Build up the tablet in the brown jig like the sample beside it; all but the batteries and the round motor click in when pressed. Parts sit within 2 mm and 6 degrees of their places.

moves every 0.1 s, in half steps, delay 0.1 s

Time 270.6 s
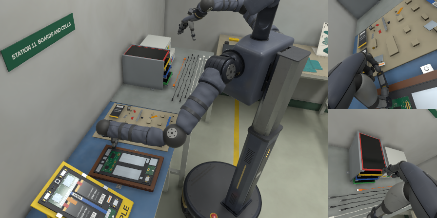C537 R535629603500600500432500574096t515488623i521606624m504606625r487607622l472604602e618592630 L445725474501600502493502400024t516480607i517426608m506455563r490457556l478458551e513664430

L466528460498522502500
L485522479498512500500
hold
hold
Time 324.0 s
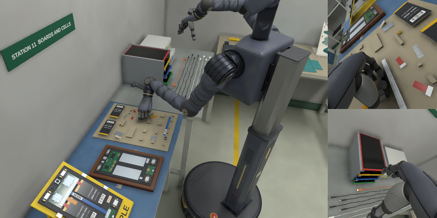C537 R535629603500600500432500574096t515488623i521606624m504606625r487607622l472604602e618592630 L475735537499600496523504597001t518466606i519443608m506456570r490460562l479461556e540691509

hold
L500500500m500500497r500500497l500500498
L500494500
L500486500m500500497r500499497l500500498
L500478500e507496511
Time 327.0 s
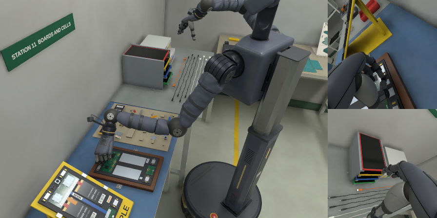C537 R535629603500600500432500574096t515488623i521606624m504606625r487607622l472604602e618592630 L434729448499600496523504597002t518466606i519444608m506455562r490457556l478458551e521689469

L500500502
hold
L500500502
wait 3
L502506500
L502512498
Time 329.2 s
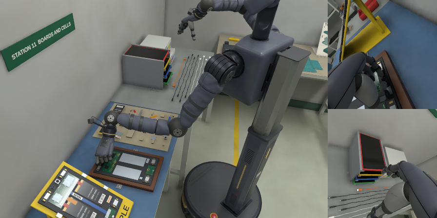C537 R535629603500600500432500574096t515488623i521606624m504606625r487607622l472604602e618592630 L435732448499600496523504597006t518469607i518440608m506455562r490457556l478458551e522689469

Lm500501509r500502507l501502505
Ll500501504
Lm500500505r500500504
Lm500500502r500500502l500500502
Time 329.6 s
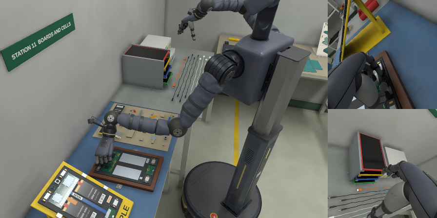C537 R535629603500600500432500574096t515488623i521606624m504606625r487607622l472604602e618592630 L435732448499600496523504597008t518470606i518437608m506457572r490460563l478460556e522689469

Lm500500502r500500502
Lr500500502l500500502
L500498500t500504500i500496499
L500490502502502500500t499512501i499488499l501500501
L500480502506502499500t497517507i498480508
L503484503506500499500t496517512i498485511l501501501
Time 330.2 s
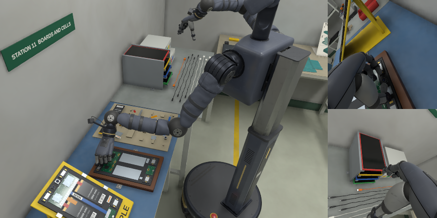C537 R535629603500600500432500574096t515488623i521606624m504606625r487607622l472604602e618592630 L435731448499600497523503597012t518472606i518434608m507457574r490459566l478460559e522689469

L501494506506500499500t498511510i499490510
L502496508506500499500t499505505i500495504
L502490510506500499500t500503502i500497502
L503490512508500498500
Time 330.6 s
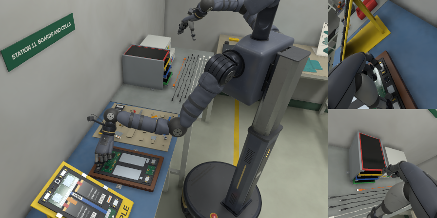C537 R535629603500600500432500574096t515488623i521606624m504606625r487607622l472604602e618592630 L435728450500600501524499597041t514492618i515415620m506457574r490459566l479461560e521689469

L503488512508500498500t501501501
L503486514506500499500t501500500
L504486516506500499500
L504492516506500499500
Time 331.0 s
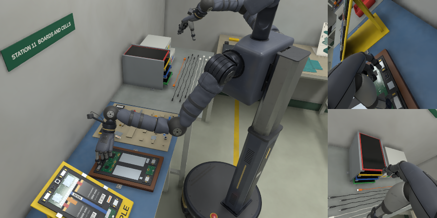C537 R535629603500600500432500574096t515488623i521606624m504606625r487607622l472604602e618592630 L436726452501600506524493597043t515493620i515413620m506457574r490459566l479461560e521689470

L503498514505500497500
L503502514505500497500
L503500514506500499500
L503500514506500499500
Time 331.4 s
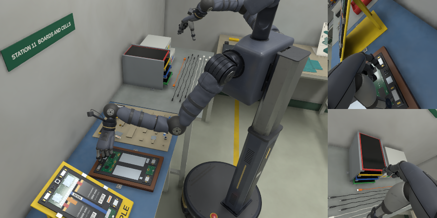C537 R535629603500600500432500574096t515488623i521606624m504606625r487607622l472604602e618592630 L436725456503599511523489597043t515493619i515413620m506457574r490459566l479461560e521689472

L503500512506500499500
L502504508
L500510502502500500500
L500516500
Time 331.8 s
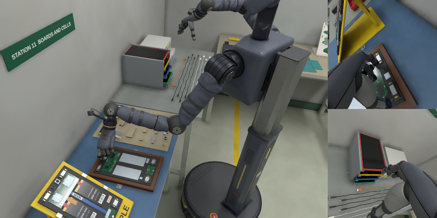C537 R535629603500600500432500574096t515488623i521606624m504606625r487607622l472604602e618592630 L437725458504599514523485596043t515493619i515413620m506457574r490459566l479461560e521689473

L502522500
L502524500
L502530502e505502495
hold
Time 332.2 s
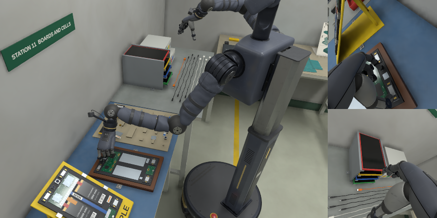C537 R535629603500600500432500574096t515488623i521606624m504606625r487607622l472604602e618592630 L437727458503599514523486596042t515493619i515415619m506457574r490459566l479461560e521689473

Li500497502
L503526503
hold
L503522503t500498497i500501496
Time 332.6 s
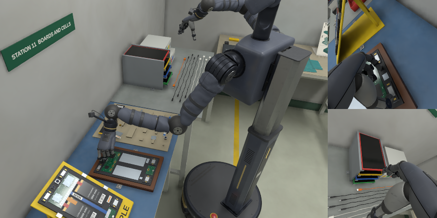C537 R535629603500600500432500573096t515488623i521606624m504606625r487607622l472604602e618592630 L436728458502599512523488596041t515493619i515416619m506457574r490459566l479461560e521689472

L503508503t501490488i502510489
L503490503t501489488i501511490
L500472500t501490491i501510494
L504466501t501492497i501508499
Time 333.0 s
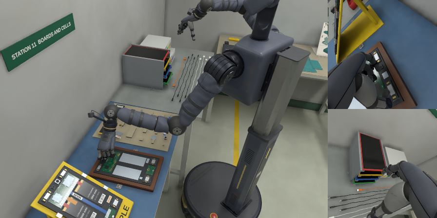C537 R534629603500600500432500574096t515488623i521606624m504606625r487607622l472604602e618592630 L437727458504599514523485596026t516482608i516425609m506457574r490459566l479461560e521690472

L521472510500510500500t501496499i501506499
L537482520498524500500t500498500
L558492530496538501500i500502500
L574498538497548503500t500499500i500501500
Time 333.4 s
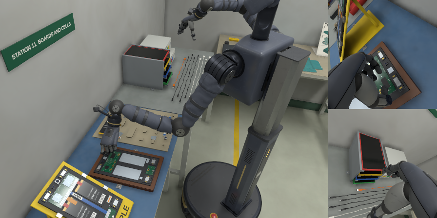C537 R534629603500600500432500574096t515488623i521606624m504606625r487607622l472604602e618592630 L443722461505599513535486593017t517477607i517432607m506457574r490459566l479461560e525691471

L584500543495550503500t501496500e598526463
L585500542495550503500t500498499i500502499m500500499l500500499e596516454
L584500543497552503500t500498500i500500501m500499500e589502431
L581500541497552503500t500499499i500502499e585492421
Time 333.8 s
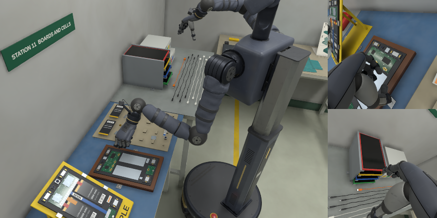C537 R535629603500600500432500574096t515488623i521606624m504606625r487607622l472604602e618592630 L460721470506600506567491574014t517474606i517434607m507457574r490459566l479461559e545697464

L581500541497550505500t500499500i500499500m500500501e574478411
L584502543499550504500e574470418
L585500542499552504500l500500501e575468432
L585500542499552504500e573466442
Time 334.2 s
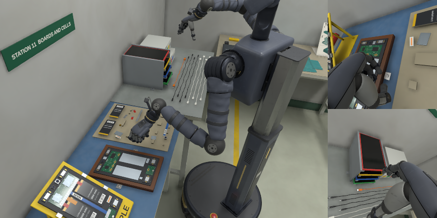C537 R534629603500600500432500574096t515488623i521606624m504606625r487607622l472604602e618592630 L478721479504600502590496543013t517473606i517433607m507456575r490459566l479461559e562693446

L583500541499550504500e561454433
L581502541501550504500e550446431
L583514541501552506500e549444438
L581528539501550506500e548448448
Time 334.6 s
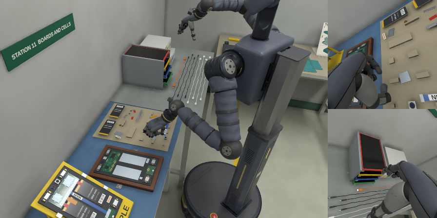C537 R535629603500600500432500574096t515488623i521606624m504606625r487607622l472604602e618591630 L496722488500600500600500506013t517473606i517433607m507457575r490459566l479461560e576683432

L567536532501540504500
L546536522502528502500
L523524511502516502500
L507508503
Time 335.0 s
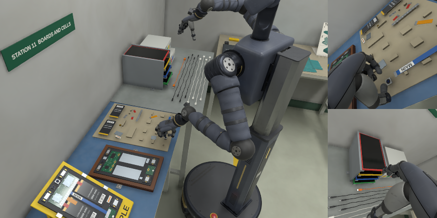C537 R535629603500600500432500574096t515488623i521606624m504606625r487607622l472604602e618592630 L509729494497600501598503479013t517473606i517433607m507457575r490459566l479461560e584675425

hold
L500500500
L500502500
L500508500500496500500
L498516500498494500500
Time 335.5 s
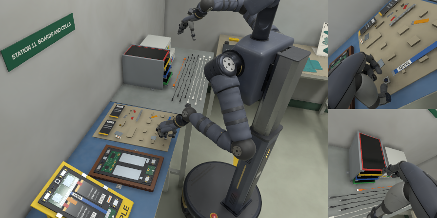C537 R535629603500600500432500574096t515488623i521606624m504606625r487607622l472604602e618592630 L510729494497600501598503478013t517473606i517433607m507457575r490459566l479461560e584674424

L498520500
L500518498500498500500
L500510498
L500504500
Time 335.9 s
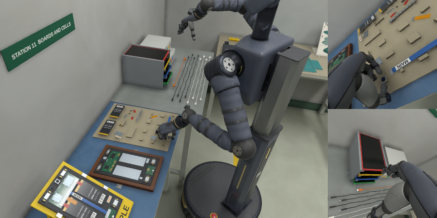C537 R535629603500600500432500574096t515488623i521606624m504606625r487607622l472604602e618592630 L509733494497600500598503481013t517473606i517433607m507457575r490459566l479461560e586675426

hold
hold
Lt500496500i500504500
Lt500495500i500505500
hold
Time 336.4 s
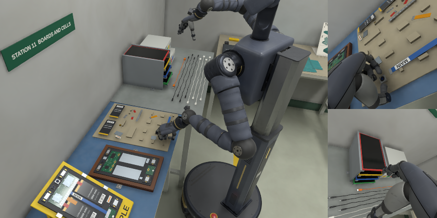C537 R535629603500600500432500574096t515488623i521606624m504606625r487607622l472604602e618592630 L509734494497600500598503481012t517472606i517434607m507457575r490459566l479461560e586675426

Li500505500
Li500505500
Lt500499500i500505500
Lt500501500i500501500
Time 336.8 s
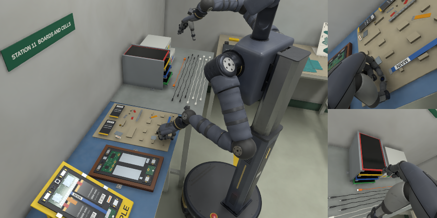C537 R535629603500600500432500574096t515488623i521606624m504606625r487607622l472604602e618592630 L509734494497600500598503481005t517468606i518440608m507457574r490459566l479461560e586675426

Lt501499499i501502499m500500499r500500499l500500499
Lt501496498i501503498m500500497r500500497l501500497
hold
Li500504498m500500497r500500497l501499497
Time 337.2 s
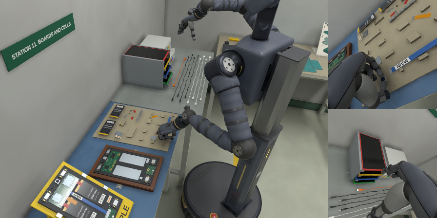C537 R535629603500600500432500574096t515488623i521606624m504606625r487607622l472604602e618592630 L509733494497600501598503481004t518468606i519441608m507457573r490459565l479461559e586675427

Lt500496499i500505498m500500497r500500497l501500497
Lt500496498m500500497l500500498
Lm500500497r500500497l500500498
hold
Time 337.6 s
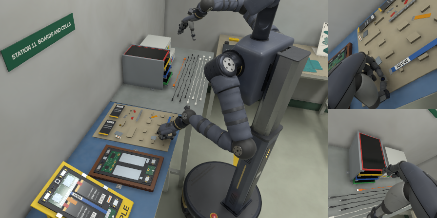C537 R535629603500600500432500574096t515488623i521606624m504606625r487607622l472604602e618592630 L509733494497600501598503481004t518467606i518441608m507456570r490460561l479461555e586675426

Li501506497m500500497r500499497l500499498
hold
Lm500500497r500499498l500499498
L500502498
Lm500499498r499499498l500499499
hold
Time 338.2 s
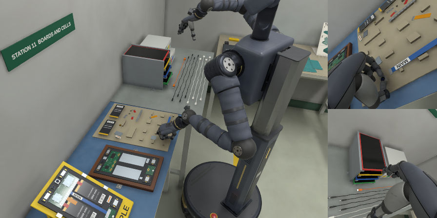C537 R535629603500600500432500574096t515488623i521606624m504606625r487607622l472604602e618592630 L509733494497600501598503481004t518467606i518440608m507456564r490459557l478459552e586675426

hold
L500494498
L500486498
L500478500
